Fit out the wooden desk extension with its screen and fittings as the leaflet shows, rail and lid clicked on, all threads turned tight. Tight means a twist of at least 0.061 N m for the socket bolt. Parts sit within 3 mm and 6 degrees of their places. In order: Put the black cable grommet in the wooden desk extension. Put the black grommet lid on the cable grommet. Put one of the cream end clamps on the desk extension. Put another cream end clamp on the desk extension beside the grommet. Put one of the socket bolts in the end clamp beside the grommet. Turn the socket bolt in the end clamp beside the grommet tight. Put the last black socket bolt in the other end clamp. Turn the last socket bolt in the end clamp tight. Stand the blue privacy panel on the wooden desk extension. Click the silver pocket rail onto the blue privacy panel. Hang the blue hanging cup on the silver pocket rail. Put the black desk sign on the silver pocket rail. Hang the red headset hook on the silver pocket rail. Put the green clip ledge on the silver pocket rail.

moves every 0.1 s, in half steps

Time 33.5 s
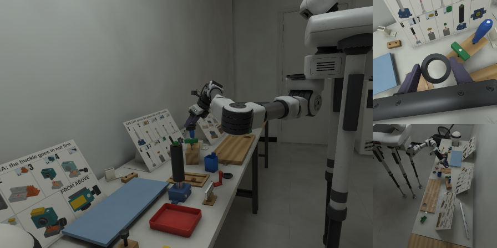C513 R500567539447576537557499582060e535540431

B468529499
B474524499
B480518499
B486513500
B492507500
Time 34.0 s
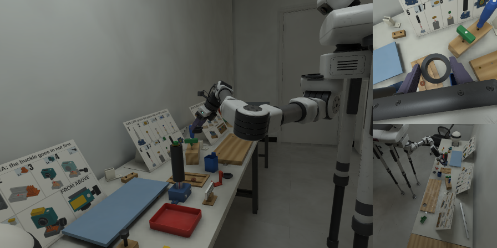C513 R506567526447576537557499582060e542540415

hold
hold
hold
hold
hold
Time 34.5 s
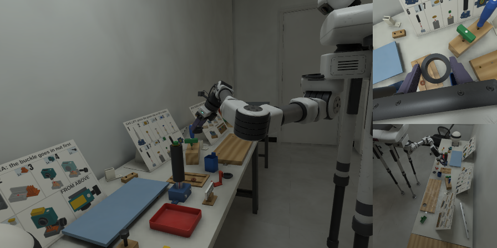C513 R507567525447576537557499582060e542540414

R520508525
R539518554
R557526577
R569530591
R574530599
